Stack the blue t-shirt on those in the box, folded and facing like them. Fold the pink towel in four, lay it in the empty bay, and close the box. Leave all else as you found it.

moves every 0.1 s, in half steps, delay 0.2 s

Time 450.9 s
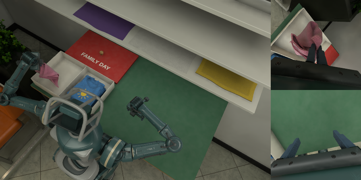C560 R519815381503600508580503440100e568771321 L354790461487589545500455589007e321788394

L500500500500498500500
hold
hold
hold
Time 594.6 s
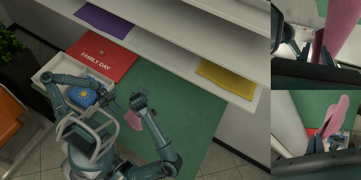C560 R521730370511585551454550427003e551722287 L494787375570525433569500572034e381777423

L526504469e538506519
L529504467500500500493e545502521
L527504468e543500519
L526506472e544504516
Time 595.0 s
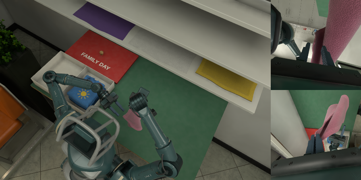C560 R521731370511585551454550427003e551722287 L497788371570524433569501572034e386778426

L520504481500500500494
L513504488
L506502494
hold
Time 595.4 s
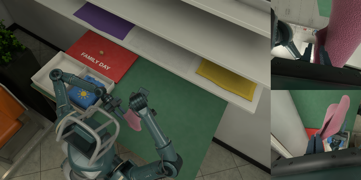C560 R521731370511585551454550427003e551722287 L502789365570524433569500572022e394778429

hold
L500500500500500500490
hold
hold
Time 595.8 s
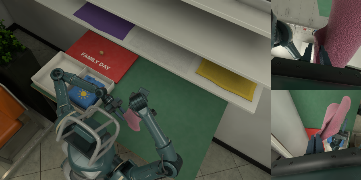C560 R521730370511585551454550427003e551722287 L503789364570525433569500572022e396777430

hold
hold
hold
hold
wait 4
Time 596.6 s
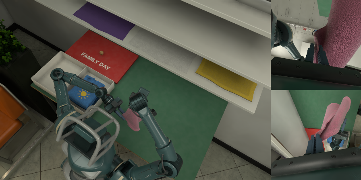C560 R521731370511585551454550427003e551722287 L503789364570525433569500572012e396777430

hold
hold
hold
hold
